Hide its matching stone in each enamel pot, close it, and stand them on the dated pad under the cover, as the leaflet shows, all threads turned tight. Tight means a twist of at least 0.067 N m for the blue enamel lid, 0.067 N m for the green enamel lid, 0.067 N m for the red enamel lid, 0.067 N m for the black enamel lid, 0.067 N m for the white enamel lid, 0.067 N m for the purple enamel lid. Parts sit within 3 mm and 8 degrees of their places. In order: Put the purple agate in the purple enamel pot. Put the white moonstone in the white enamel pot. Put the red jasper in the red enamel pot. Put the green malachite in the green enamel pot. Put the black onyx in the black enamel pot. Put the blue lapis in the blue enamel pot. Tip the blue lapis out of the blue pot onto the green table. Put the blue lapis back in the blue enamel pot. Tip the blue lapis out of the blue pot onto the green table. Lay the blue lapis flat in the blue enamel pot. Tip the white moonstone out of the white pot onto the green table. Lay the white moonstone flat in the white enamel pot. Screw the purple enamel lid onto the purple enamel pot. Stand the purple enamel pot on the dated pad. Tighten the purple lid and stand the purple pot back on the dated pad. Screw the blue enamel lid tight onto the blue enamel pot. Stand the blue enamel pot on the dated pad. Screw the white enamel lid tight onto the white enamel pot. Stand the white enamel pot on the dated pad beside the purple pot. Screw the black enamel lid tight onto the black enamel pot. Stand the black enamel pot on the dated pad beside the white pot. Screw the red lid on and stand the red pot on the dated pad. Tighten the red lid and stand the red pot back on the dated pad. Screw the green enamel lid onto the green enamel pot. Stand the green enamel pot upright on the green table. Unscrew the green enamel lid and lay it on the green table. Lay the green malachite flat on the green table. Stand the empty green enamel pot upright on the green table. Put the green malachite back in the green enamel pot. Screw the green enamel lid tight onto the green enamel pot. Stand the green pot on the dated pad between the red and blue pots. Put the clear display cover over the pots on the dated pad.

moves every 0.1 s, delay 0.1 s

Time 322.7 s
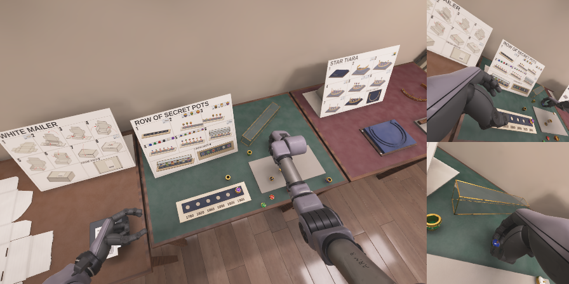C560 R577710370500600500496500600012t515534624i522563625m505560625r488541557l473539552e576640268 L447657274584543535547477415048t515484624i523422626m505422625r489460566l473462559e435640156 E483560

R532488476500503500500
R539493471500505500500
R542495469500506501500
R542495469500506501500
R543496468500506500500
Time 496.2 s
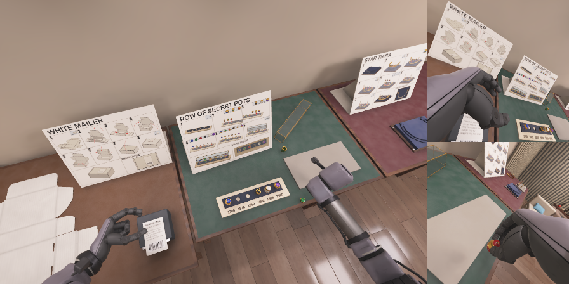C560 R616695322501600500588500548011t515534624i522561625m505560625r488543556l472541551e607639229 L441659272584543534547477414048t515485624i523421625m505422626r489459566l473462559e429642154 E483560

R490495502500491500500
R490496501500491500500
R489496501500491500500
R490495502500491500500
R490495502500490500500
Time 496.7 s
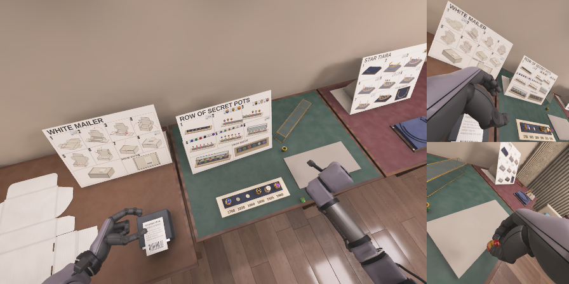C560 R611693322500600500579500561011t515534624i522561625m505560625r488543556l472541551e608639226 L441659272584543534547477414048t515485624i523421625m505422626r489459566l473462559e429642154 E483560

R490496502500490500500
R490496501500491500500
R489495502501491501500
R489495502500491501500
R489496502500491500500
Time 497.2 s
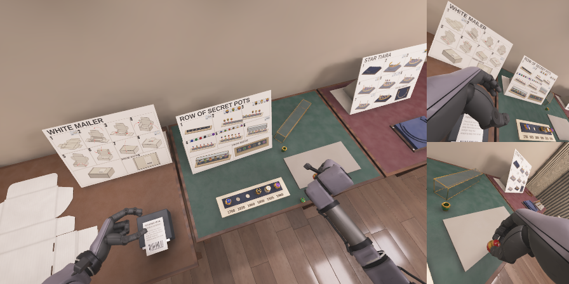C560 R605691323500600500567500574011t515534624i522561625m505560625r488543556l472541551e609639225 L441659272584543534547477414048t515485624i523421625m505422626r489459566l473462559e429642154 E483560

R489496502500492500500
R489496501500492500500
R490496501500492501500
R489496502500493501500
R489497502500493500500
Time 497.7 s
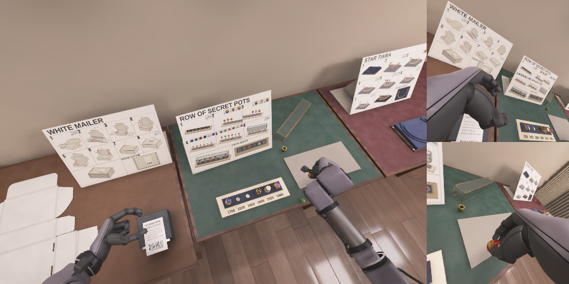C560 R600689324500600500556500583011t515534624i522561625m505560625r488543556l472541551e608639224 L441659272584543534547477414048t515485624i523421625m505422626r489459566l473462559e429642154 E483560

R488497502500493500500
R489498502500494500500
R490498502500495500500
hold
R497500500
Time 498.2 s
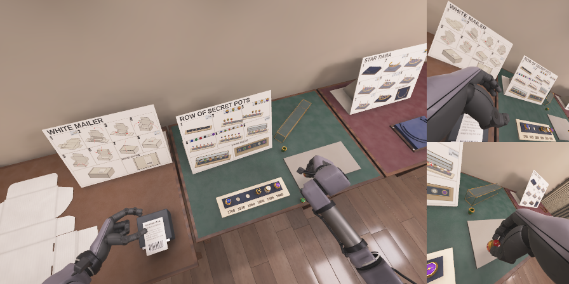C560 R594687325500600500547500588011t515534624i522561625m505560625r488543556l472541551e606641224 L441659272584543534547477414048t515485624i523421625m505422626r489459566l473462559e429642154 E483560

R500500500
hold
hold
hold
R492504501494494504500 L495506508497498497500t500501500i500499500m500499500
R482507502488488508500 L490512517495496494500
